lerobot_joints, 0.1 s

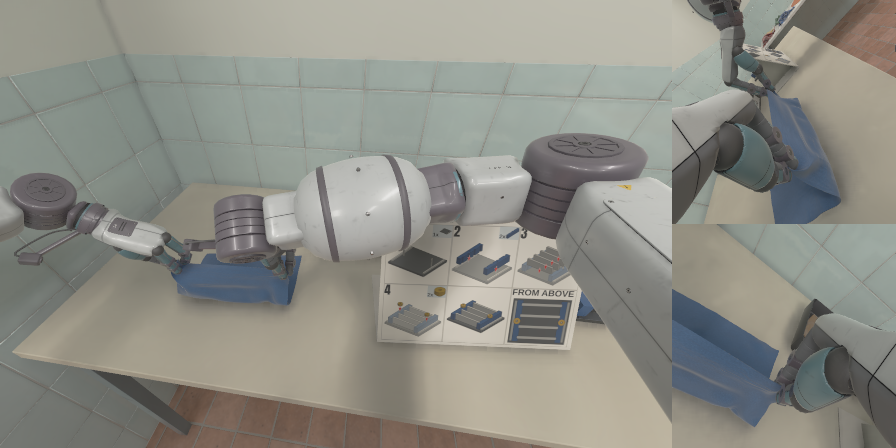R joints 113 11 -99 113 50 -94 104, 595 172 114, -1 -5 -100, 100 -2 -1, 0, tips 18 52 154, 29 63 155, 6 62 155. L joints 89 86 -77 104 134 -57 -96, 590 426 110, 26 -18 -95, 2 98 -18, 0, tips 17 -50 153, 32 -58 154, 6 -64 156. Torso joints 460. Base. Head 6 40. Camera 211 8 587, 76 7 -64, 10 -100 0
{"right_j1.pos": 113.2, "right_j2.pos": 11.2, "right_j3.pos": -98.8, "right_j4.pos": 113.4, "right_j5.pos": 49.8, "right_j6.pos": -94.5, "right_j7.pos": 103.9, "right_grip.pos": 0, "right_thumb_x.pos": 17.9, "right_thumb_y.pos": 51.7, "right_thumb_z.pos": 153.6, "right_index_x.pos": 29.1, "right_index_y.pos": 63.5, "right_index_z.pos": 155.1, "right_middle_x.pos": 6.2, "right_middle_y.pos": 62.4, "right_middle_z.pos": 154.8, "left_j1.pos": 89.1, "left_j2.pos": 85.6, "left_j3.pos": -76.6, "left_j4.pos": 104.2, "left_j5.pos": 133.9, "left_j6.pos": -56.8, "left_j7.pos": -96.1, "left_grip.pos": 0, "left_thumb_x.pos": 17.0, "left_thumb_y.pos": -50.1, "left_thumb_z.pos": 153.3, "left_index_x.pos": 32.0, "left_index_y.pos": -58.3, "left_index_z.pos": 153.6, "left_middle_x.pos": 5.6, "left_middle_y.pos": -64.0, "left_middle_z.pos": 156.4, "t1.pos": 459.5, "forward.pos": 0.0, "left.pos": 0.0, "turn_left.pos": 0.0, "pan.pos": 5.6, "tilt.pos": 40.1}

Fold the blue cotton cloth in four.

{"right_j1.pos": 113.1, "right_j2.pos": 10.4, "right_j3.pos": -99.9, "right_j4.pos": 109.5, "right_j5.pos": 49.6, "right_j6.pos": -92.8, "right_j7.pos": 101.4, "right_grip.pos": 0, "right_thumb_x.pos": 24.8, "right_thumb_y.pos": 82.1, "right_thumb_z.pos": 140.9, "right_index_x.pos": 28.6, "right_index_y.pos": 42.3, "right_index_z.pos": 146.2, "right_middle_x.pos": 6.9, "right_middle_y.pos": 52.1, "right_middle_z.pos": 149.3, "left_j1.pos": 92.1, "left_j2.pos": 82.5, "left_j3.pos": -79.6, "left_j4.pos": 100.3, "left_j5.pos": 133.3, "left_j6.pos": -58.3, "left_j7.pos": -95.7, "left_grip.pos": 0, "left_thumb_x.pos": 24.4, "left_thumb_y.pos": -78.6, "left_thumb_z.pos": 141.9, "left_index_x.pos": 28.1, "left_index_y.pos": -43.6, "left_index_z.pos": 146.5, "left_middle_x.pos": 6.7, "left_middle_y.pos": -52.0, "left_middle_z.pos": 150.4, "t1.pos": 461.2, "forward.pos": 0.1, "left.pos": 0.0, "turn_left.pos": 0.0, "pan.pos": 5.6, "tilt.pos": 40.1}
